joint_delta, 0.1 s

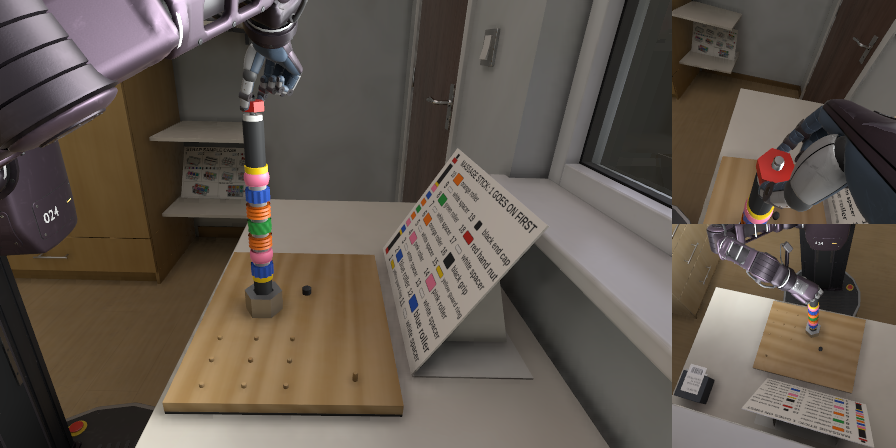R joints 120 39 -90 88 138 -74 2, 437 -34 393, -37 21 -91, 50 87 0, 18, tips 12 17 105, 13 59 106, 6 36 63, -8 33 55, -18 33 49. Torso joints 536. Base. Camera 450 -653 472, 17 90 -41, 98 -17 2

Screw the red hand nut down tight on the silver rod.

R614556400651371642813485t502510498i501490497m500500498r500501498l500500499 B500500500
